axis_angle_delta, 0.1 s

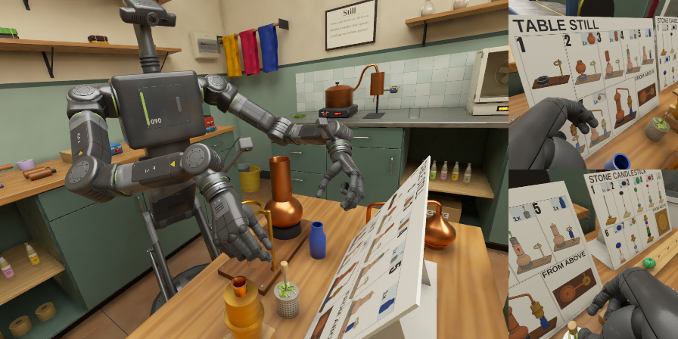R 668 -13 149, 35 46 -82, 79 -61 -1, 8, tips 16 30 123, 16 62 124, 6 43 73, -10 40 65, -21 39 59. L 610 239 147, 0 -70 -71, -100 0 1, 68, tips 15 -5 124, 24 -88 125, 6 -88 125, -10 -41 66, -21 -39 60. Base. Camera 992 -218 446, -81 49 -33, 55 83 -11

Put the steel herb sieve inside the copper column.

right position: 0.0 0.1 -0.2; rotation: -0.70 -0.27 -0.66 0.7; gripper: 1.5; thumb: -0.1 -0.4 0.1; index: 0.0 0.6 0.2; middle: 0.0 0.0 0.1; ring: 0.0 0.0 0.1; little: 0.0 0.0 0.1
left position: 0.0 0.0 0.0; rotation: 0.94 -0.32 -0.10 0.1; thumb: 0.0 0.0 0.0; index: 0.0 0.0 0.0; middle: 0.0 -0.1 0.0; ring: 0.0 0.0 -0.1; little: 0.0 0.0 0.0
